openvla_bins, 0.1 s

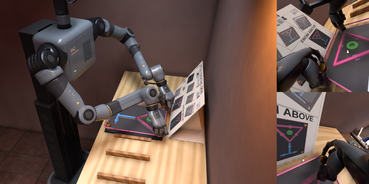R 111 217 1346, 0 81 59, 40 54 -74, 17, tips 17 23 107, 26 69 109, 6 44 74, -13 40 66. L 158 92 1520, -3 81 59, -63 -47 61, 14, tips 17 -25 107, 26 -68 108, 6 -44 74, -13 -40 66. Base. Camera 1006, 1 -81 -59

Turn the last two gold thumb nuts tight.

128 129 128 128 95 104 45 128 128 128 128 128 128 128 128 128 128 128 128 127 127 128 130 96 103 56 128 128 128 128 128 128 128 128 128 128 128 128 128 128 128
